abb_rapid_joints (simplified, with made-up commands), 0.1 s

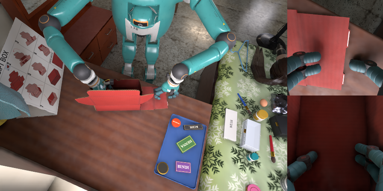R joints 72 57 -59 88 95 -64 30, 529 -139 22, 0 47 -88, 99 13 7, 68, tips 0 -41 144, 12 43 146, -12 45 146. L joints 73 52 -60 96 74 -78 -28, 504 143 4, 3 -15 -99, -8 99 -15, 44, tips 0 31 129, 12 -30 131, -12 -30 131. Torso joints 432. Base. Camera 966 -8 796, -51 4 -86, -3 100 6
T_ROB_R: MoveAbsJ [71.8,56.7,-58.6,88.0,95.3,-64.1,30.3], v10, fine, tool0;
T_ROB_R: g_MoveTo 68.1;
T_ROB_R: Set_thumb [0.0,-41.1,144.3];
T_ROB_R: Set_index [11.5,43.3,145.5];
T_ROB_R: Set_middle [-11.5,44.9,146.5];
T_ROB_L: MoveAbsJ [73.4,51.7,-60.2,96.2,74.0,-78.2,-28.1], v10, fine, tool0;
T_ROB_L: g_MoveTo 44.4;
T_ROB_L: Set_thumb [0.0,31.3,129.3];
T_ROB_L: Set_index [11.5,-30.1,130.6];
T_ROB_L: Set_middle [-11.5,-30.4,130.6];
Set_torso [432.4];
Set_base [0.0,0.0,0.0];

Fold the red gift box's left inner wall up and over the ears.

T_ROB_R: MoveAbsJ [71.7,56.3,-58.7,87.4,95.4,-64.1,29.9], v30, fine, tool0;
T_ROB_R: g_MoveTo 70.4;
T_ROB_R: Set_thumb [0.0,-43.0,144.3];
T_ROB_R: Set_index [11.5,43.2,145.6];
T_ROB_R: Set_middle [-11.5,44.7,145.5];
T_ROB_L: MoveAbsJ [73.3,51.7,-60.2,96.3,74.0,-78.1,-28.1], v10, fine, tool0;
T_ROB_L: g_MoveTo 45.5;
T_ROB_L: Set_thumb [0.0,32.3,130.3];
T_ROB_L: Set_index [11.5,-30.1,130.2];
T_ROB_L: Set_middle [-11.5,-31.1,130.7];
